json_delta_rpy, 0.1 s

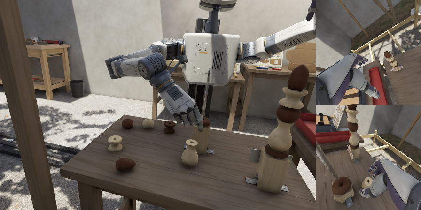R 619 -124 866, -23 40 -89, 87 50 0, 41, tips 15 8 125, 15 84 126, 6 44 74, -10 40 66, -21 39 60. L 588 194 1197, 0 0 -100, -100 0 0, 96, tips 15 12 123, 21 -106 124, 4 -106 125, -13 -107 122, -28 -104 102. Base. Camera 1185 -204 1131, -93 -6 -35, -8 100 4

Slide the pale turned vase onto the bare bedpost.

{"right": {"position": {"x": 3.7, "y": -0.2, "z": -6.7}, "rotation": {"roll": -0.1, "pitch": -0.4, "yaw": -1.0}, "grip": 0.41}}
